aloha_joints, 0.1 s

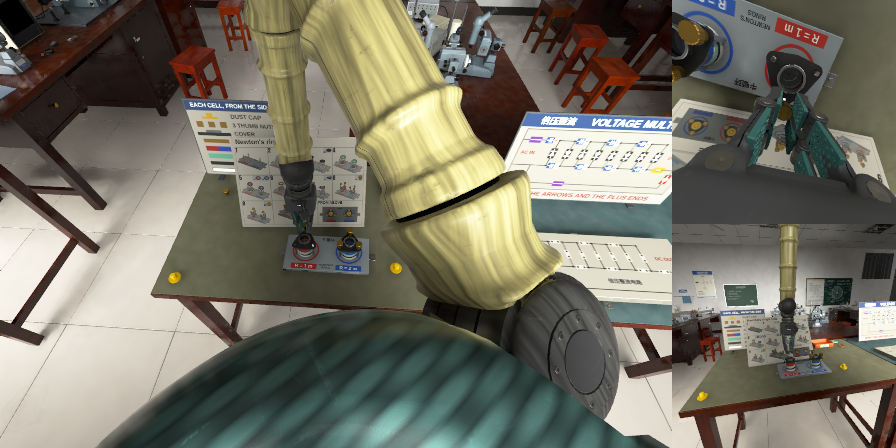R joints 124 6 -6 119 17 -6 16, 596 -305 99, 0 0 -100, 66 75 0, 16. Torso joints 808. Base. Head -38 54. Camera 109 -45 833, 47 -36 -81, -62 -79 0
[2.173, 0.102, -0.107, 2.073, 0.294, -0.104, 0.287, 0.14, 0.808, 0.000, 0.000, 0.000, -0.663, 0.937]

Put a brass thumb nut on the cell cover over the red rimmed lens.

[2.168, 0.102, -0.106, 2.070, 0.294, -0.103, 0.287, 0.00, 0.808, 0.000, 0.000, 0.000, -0.663, 0.936]
